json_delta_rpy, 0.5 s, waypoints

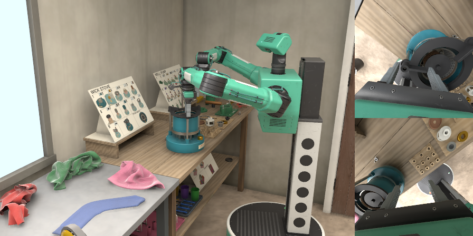R 462 -93 1051, 0 0 -100, -71 -71 0, 71. L 517 157 1006, 0 1 -100, 26 -97 -1, 71. Base. Camera 256 2037 1570, 16 -94 -30, -99 -17 0

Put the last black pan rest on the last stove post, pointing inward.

{"left": {"position": {"x": -39.5, "y": 19.4, "z": 61.0}}}
